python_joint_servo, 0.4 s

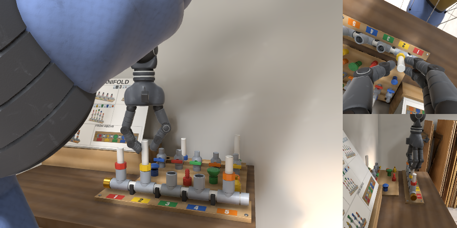R joints 132 23 -117 129 -59 24 70, 554 -33 981, 1 0 -100, -56 83 -1, 21, tips 0 -23 176, 15 20 178, -15 21 178. Torso joints 568. Camera -35 -471 1168, 85 51 -14, 51 -86 -1
arm.servo_j([2.306, 0.397, -2.039, 2.253, -1.038, 0.420, 1.219])
arm.gripper.move(0.021)
arm.move_thumb(0.000, -0.023, 0.176)
arm.move_index(0.015, 0.020, 0.178)
arm.move_middle(-0.015, 0.021, 0.178)
torso.move(0.568)

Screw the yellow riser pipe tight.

arm.servo_j([2.335, 0.386, -2.077, 2.252, -0.991, 0.427, 0.464])
arm.gripper.move(0.022)
arm.move_index(0.015, 0.021, 0.179)
